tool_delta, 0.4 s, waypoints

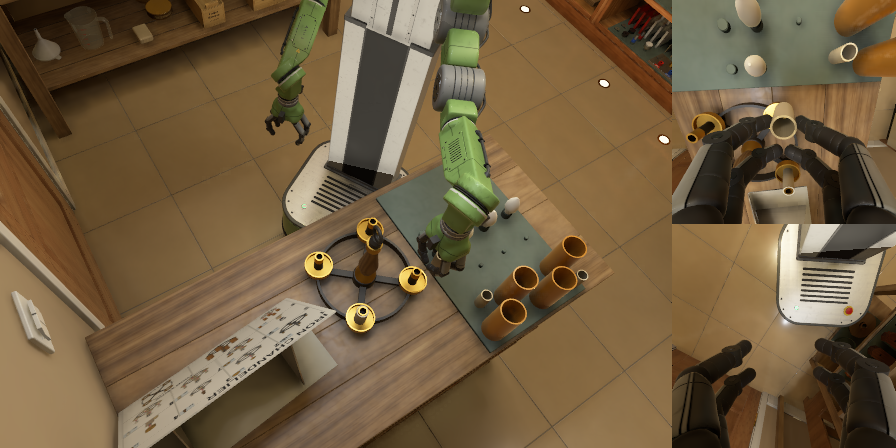R -43 1327 1039, -1 100 0, 92 0 -39, 70, tips 18 -43 147, 18 43 147, -18 43 147, -18 -43 147. L 297 1015 472, 0 100 0, 46 0 -89, 22, tips 18 18 147, 18 -20 147, -18 -9 144, -18 9 144. Base. Camera 2029, 7 88 48, 100 -8 0

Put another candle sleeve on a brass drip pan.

R499500500500500500501t500500500i500500500m500500500r500500500 L450486518499500501485t500494498i500511497m500500500r500500500 B500500500
